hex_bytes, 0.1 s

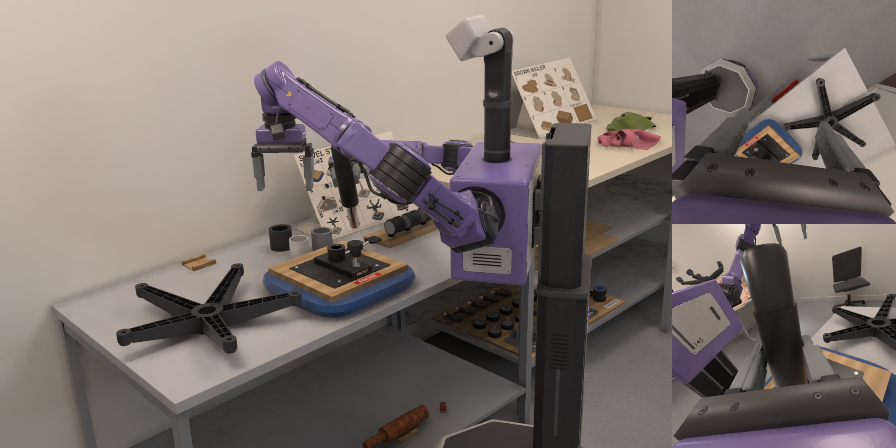R -10 615 2047, -3 16 -99, -99 13 5, 49. L -135 466 1545, 0 100 0, -99 0 17, 94. Base. Camera 1600, -2 34 94, 100 6 0

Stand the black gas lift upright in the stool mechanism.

7FB8658EE80A85779A952800800800800800800000800800800
